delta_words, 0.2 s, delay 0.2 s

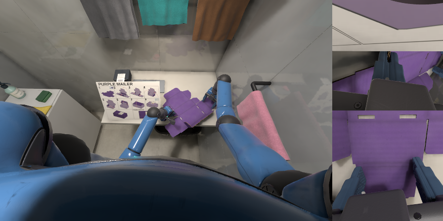R 318 776 482, -13 99 -10, -72 -3 69, 74. L 47 768 388, 52 76 39, 62 -65 45, 4. Base. Camera 801, 0 88 47, 100 0 0

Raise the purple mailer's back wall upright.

R right 4 down 21 near 1 tipaway 0 L right 6 up 6 near 7 tipaway 8 cw 5 tipleft 8 open 2 B500500500
